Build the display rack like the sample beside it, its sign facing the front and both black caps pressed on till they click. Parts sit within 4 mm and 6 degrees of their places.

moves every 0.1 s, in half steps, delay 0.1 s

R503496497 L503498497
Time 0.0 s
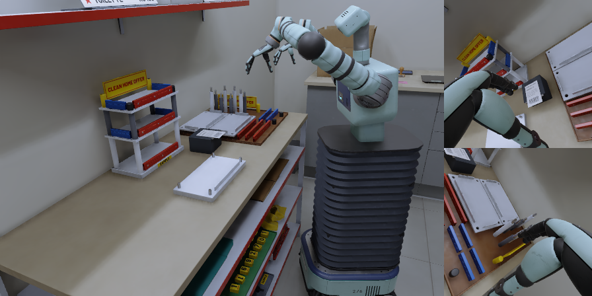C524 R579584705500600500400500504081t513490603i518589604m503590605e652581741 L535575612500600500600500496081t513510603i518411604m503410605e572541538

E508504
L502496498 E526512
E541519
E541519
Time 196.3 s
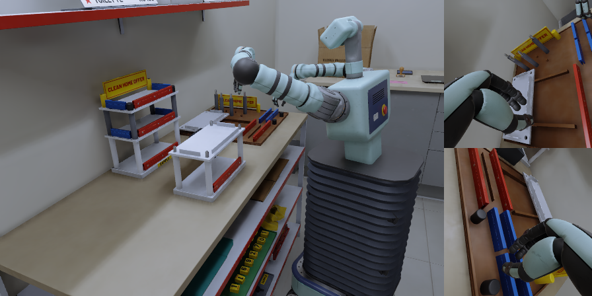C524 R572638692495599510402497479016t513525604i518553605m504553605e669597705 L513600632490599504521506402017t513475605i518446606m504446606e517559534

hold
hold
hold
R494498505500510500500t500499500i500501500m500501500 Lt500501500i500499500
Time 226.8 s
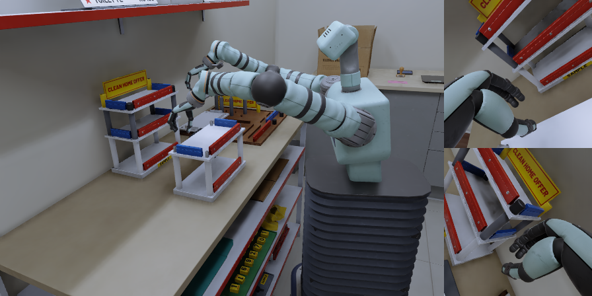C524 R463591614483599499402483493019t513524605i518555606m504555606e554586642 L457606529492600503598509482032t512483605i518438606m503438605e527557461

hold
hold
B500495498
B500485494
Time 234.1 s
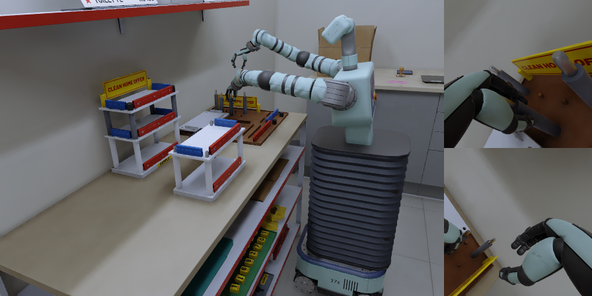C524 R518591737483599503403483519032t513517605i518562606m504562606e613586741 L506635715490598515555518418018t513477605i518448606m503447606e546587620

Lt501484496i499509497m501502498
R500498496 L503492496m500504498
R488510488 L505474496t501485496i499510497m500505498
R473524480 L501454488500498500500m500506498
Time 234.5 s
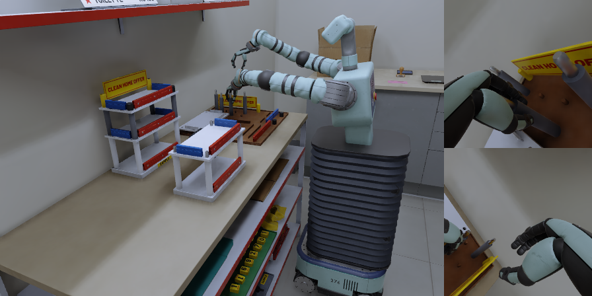C524 R518592736483599503403483519032t513517605i518562606m504562606e613586740 L506634715490598514555518418015t513475605i518448606m503446605e546587620

R454540469 L487446460500494500500
R439552460 L472446427500490500500
R432558455 L463452409500488500500e468454424
R431560453 L461456404500488500500e474456424
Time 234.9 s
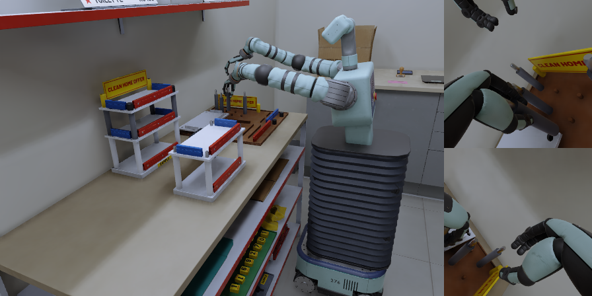C524 R506602730484599503403484519032t513517605i518562606m504562606e606589735 L501624705489598514559518421015t513475605i517449606m503447605e542579611

R435560456 L462456403500488500500
R442558461 L462456403500488500500
R464548475 L462460403499486498500
R486536489 L463460405499486498500
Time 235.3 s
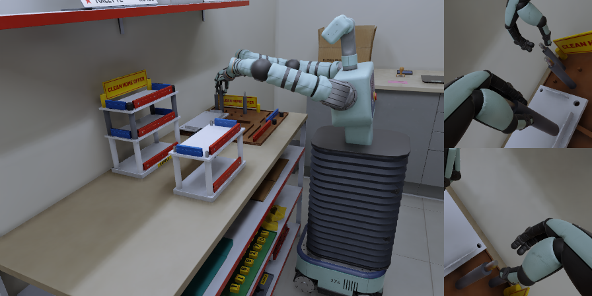C524 R492616721484599503403484519032t513517605i518562606m504562606e595593722 L492615684487598514566519428015t513475605i517449606m503447605e537570593

R499518498 L465458408499488498500
R504504500 L466460414498488501500e502482444
R506498499501500502500 L474468432498490501500
L485478454499494498500
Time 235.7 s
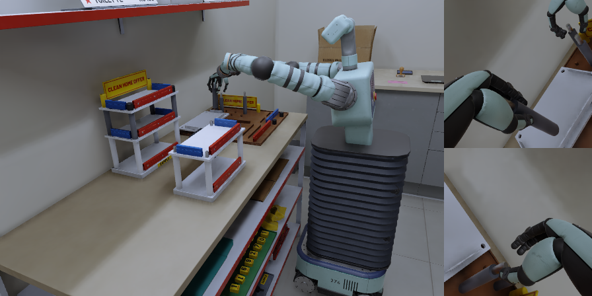C524 R491620721484599503403483519032t513517605i518562606m504562606e593596720 L484607665486598512573518434015t513475605i517449606m503447605e537565577

L491488477499496498500
hold
hold
hold
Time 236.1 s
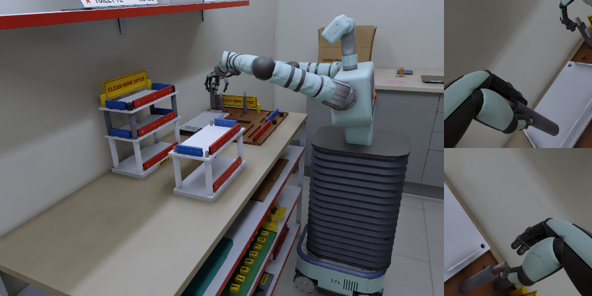C524 R491620721483599504403483519032t513517605i518562606m504562606e593596720 L482605660487599511575517436015t513475605i517449606m503447605e537564573

hold
hold
L505496502
R506496499
hold
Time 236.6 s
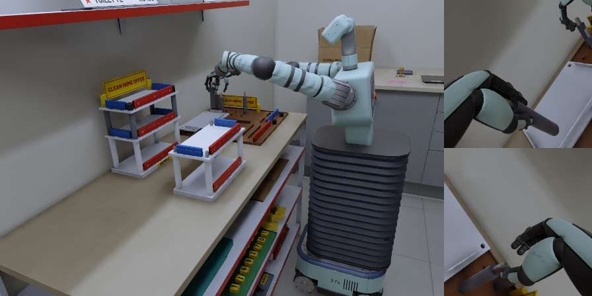C524 R491620721483598504403483519032t513517605i518562606m504562606e593596720 L482605661487599511575517436015t513475605i517449606m503447605e537564573

hold
hold
R504516500500498500500
R504536500
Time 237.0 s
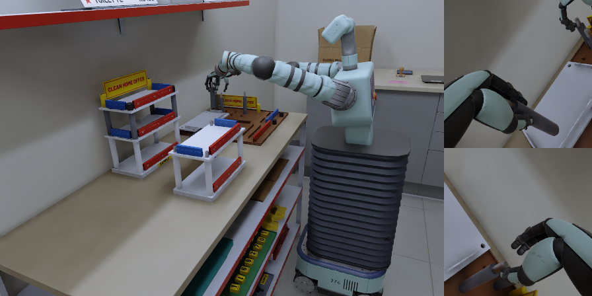C524 R491620721483598503403483519032t513517605i518562606m504562606e594596721 L482605661487599511575517436015t513475605i517449606m503447605e537564573

R504546498
R504550500
R505546497
R505536497
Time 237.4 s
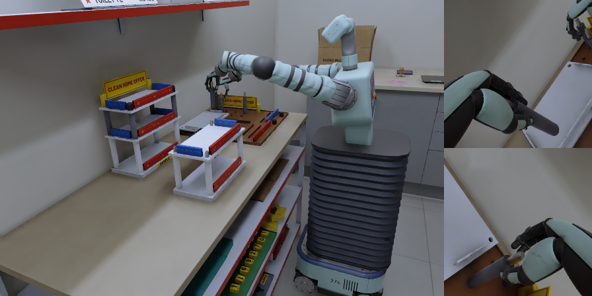C524 R491630721483599503403483518032t513517605i518562606m504562606e595602721 L482605661487599511575517436015t513475605i517449606m503447605e537564573

R504518498
hold
hold
hold
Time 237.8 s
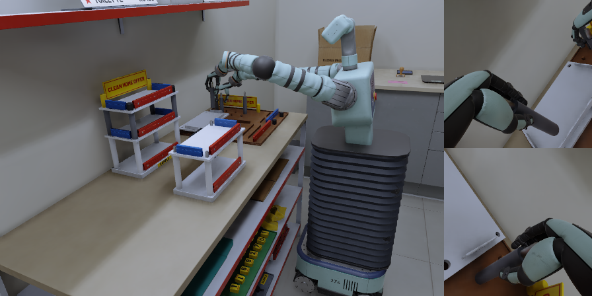C524 R491636721483599503403483518032t513517605i518562606m504562606e595605721 L482605661487599511575517436015t513475605i517449606m503447605e537564573

Rt500507500i500493500m500494500
hold
Rt500507500i500492500m500494500
Rt500506499i500492499m500494499
Rt500505500i500492500m500494500
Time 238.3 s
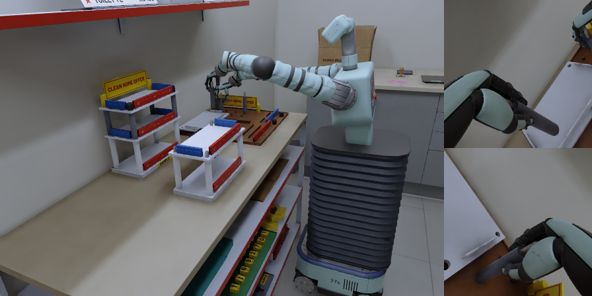C524 R491636721483599503403483518020t513523605i518555606m504556606e595605721 L482605661487599511575517436015t513475605i517449606m503447605e537564573

Rt500501500i500498500m500494500
Rt500504499i499496499m500500499
Rt501510497i499494497m500499498
Rt502516495i499491496m500498498
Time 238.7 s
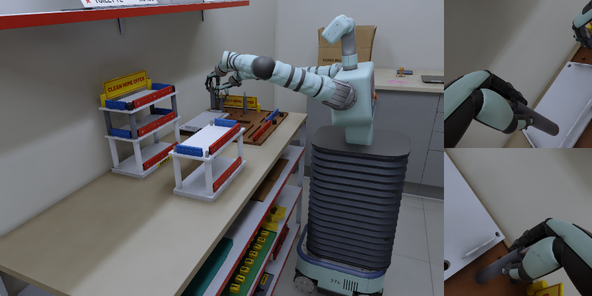C524 R491635721483599503403483518017t513523605i518552606m504553606e595605721 L482605661487599511575517436015t513475605i517449606m503447605e537564573

hold
R504486500t501515496i500490497m500495499
R504470500
R514450498500496500500t501514496m500495498
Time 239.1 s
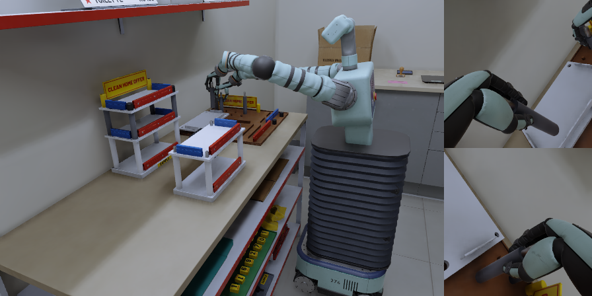C524 R491634721483599503403483518015t513525604i518552605m503554605e595604722 L482605661487599511575517436015t513475605i517449606m503447605e537564573

R532434498500490500500
R549426501498484501500e529476542
R561426502498480501500
R563428503500478500500
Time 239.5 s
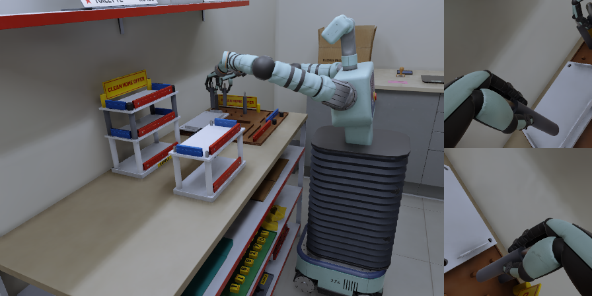C524 R498620721482598501402482509015t513525605i519551606m503553605e599600728 L482605661487599511575517436015t513475605i517449606m503447605e537564573

R563432501500478500500
R553442499499482498500
R538460500499488498500
R521476499500492500500
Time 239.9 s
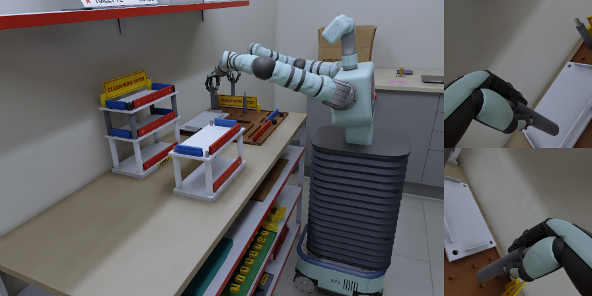C524 R510607721482598499402482495015t513525605i519551606m503553605e608596737 L482605661487599511575517436015t513475605i517449606m503447605e537564573

hold
hold
hold
R504496498
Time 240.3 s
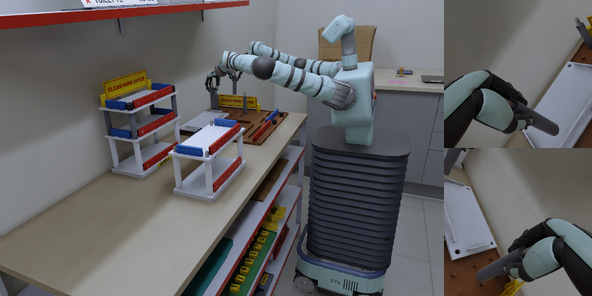C524 R512606721482598499402482493015t513525605i519551606m503553605e609595738 L482605661487599511575517436015t513475605i517449606m503447605e537564573

hold
B500507504
B499519512
B498532520
B497543526
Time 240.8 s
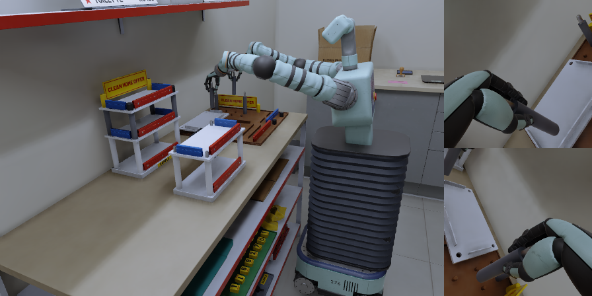C524 R510606718482598498402482491015t513525605i519551606m503553605e606595734 L481605657486599510576517437015t513475605i517449606m503447605e536564568

B496552532
B495558536
B494560538
B494560538
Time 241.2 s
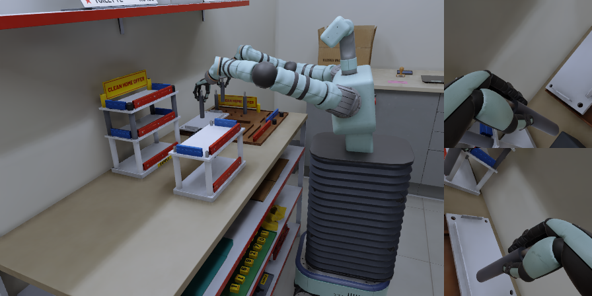C524 R492606680483598497403482482015t513525605i519551606m503553605e587594708 L469606617486599510581517445015t513475605i517449606m503447605e534564536

B495557535
L505496503 B496551532
B497542527
B498531520
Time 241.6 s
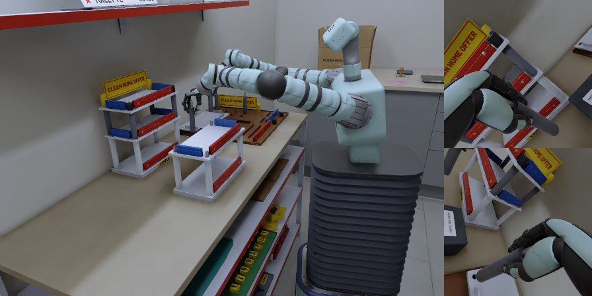C524 R478605638483598495406482471015t513525605i519551606m503553605e570595677 L462605573485598509587517454015t513475605i517449606m503447605e535564500

B499519512
hold
hold
hold
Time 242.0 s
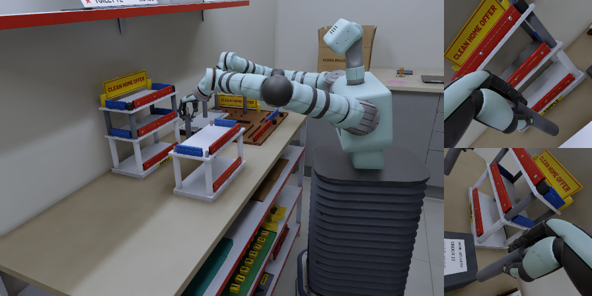C524 R474605622483598495407482467015t513525605i519551606m503553605e564595665 L461605557485598508589517457015t513475605i517449606m503447605e536564488

hold
hold
hold
hold
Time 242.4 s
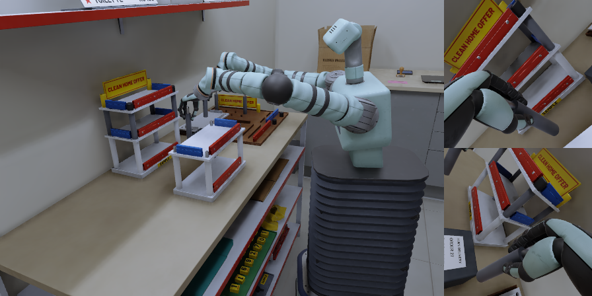C524 R474606624483598494407482468015t513525605i519551606m503553605e564595665 L461605559485599507589517457015t513475605i517449606m503447605e537564488

hold
hold
hold
R507490480500498500500 L503480495
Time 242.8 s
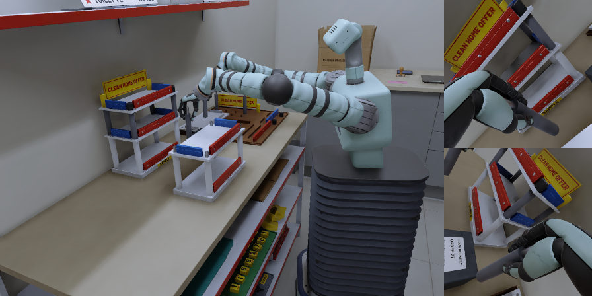C524 R474606624483598494407482468015t513525605i519551606m503553605e564595665 L461605558485599508589517457015t513475605i517449606m503447605e537564487

R508482458500494500500 L501462486500498500500
R512472435502492500500 L499454460500494500500
R515466418502490500500 L494456434500490500500
R516462410502488500500 L490462416500488498500
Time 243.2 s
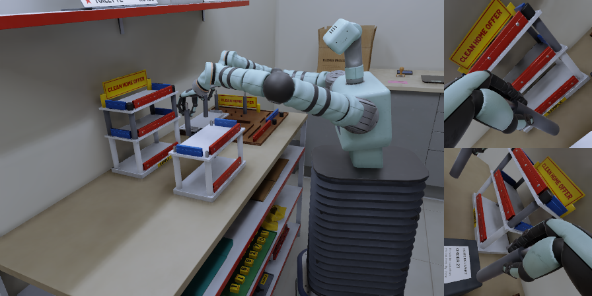C524 R475603616484598494408483464015t513525605i519551606m503553605e562593662 L460599554485599507590517459015t513475605i517449606m503447605e538562486

R515462408502486498500 L489466410500488498500
R515462408502486498500 L487470411500488498500
R516462410502488500500 L488470413500486498500e517496472
R518462411500488500500 L490470412500486500500e516494475
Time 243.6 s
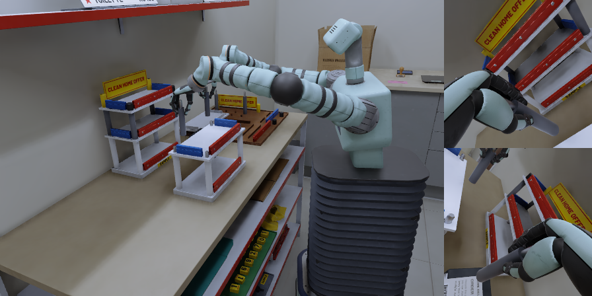C524 R478595596486599494412485455015t513525605i519551606m503553605e556587651 L457592535485599506593516467015t513475605i517449606m503447605e542561477

R518462411500488500500 L490468412498486500500
R516462414500488500500 L490470416498488498500
R516468422500488498500 L492476424500488498500
R511488449 L495494452
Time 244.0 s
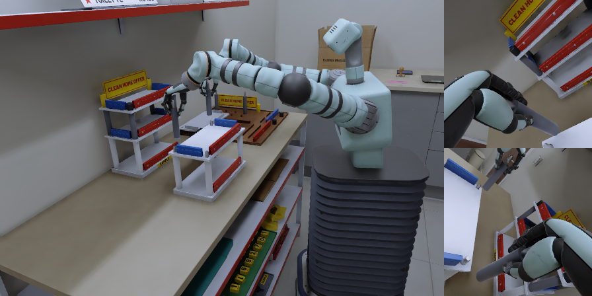C524 R481587575487599494417486447015t513525605i519551606m503553605e553580638 L454586515486599504596515477015t513475605i517449606m503447605e546560471

R506508477500498502500 L500510480498496500500
R504510497500498502500 L502508498
hold
hold
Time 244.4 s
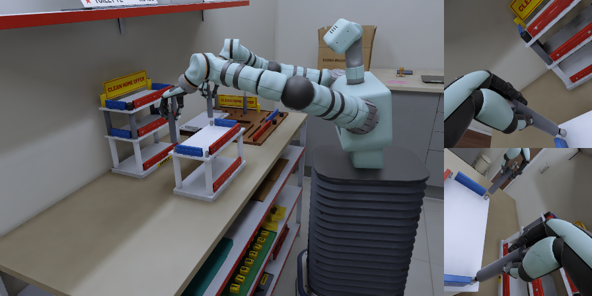C524 R482588567487599494419486444015t513525605i519551606m503553605e552579633 L453587508486599503597514481015t513475605i517449606m503447605e547561468

hold
R506496499
R504500499 L504500501
R504504501500500498500 L505504503500500502500
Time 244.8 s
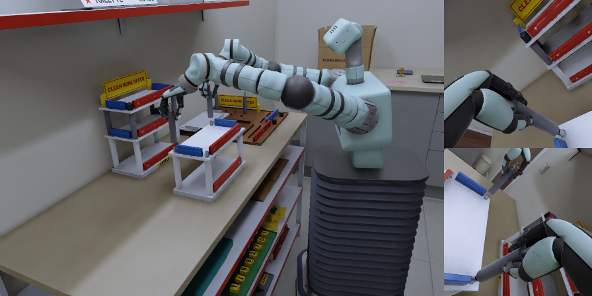C524 R482588567487599494419486443015t513525605i519551606m503553605e552579633 L453587508486599503597514481015t513475605i517449606m503447605e547561468

R504506501 L505504503
R504506501 L504506501
R504506501 L504506501
R503506504 L504506501
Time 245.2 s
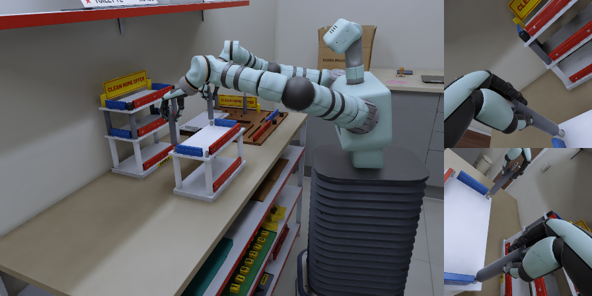C524 R482589567488599494419487443015t513525605i519551606m503553605e552580633 L453589508485599503597515481015t513475605i517449606m503447605e547562467

R503508504 L504506501
R505508503 L504506501
R504506501 L502506502
R502506502 L503506504
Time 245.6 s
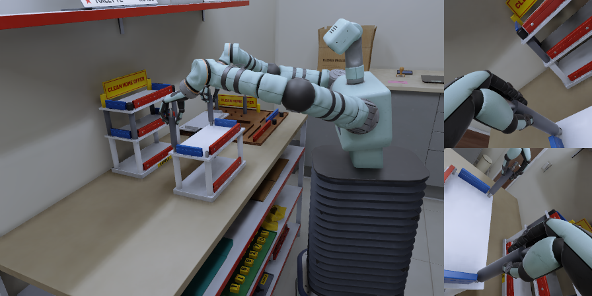C524 R482592567488599494419487444015t513525605i519551606m503553605e551582634 L453591508485599503597515481015t513475605i517449606m503447605e547563467

R504508501 L505508503
R505508503 L504508501
R503506504 L504506501
R502506502 L504506501
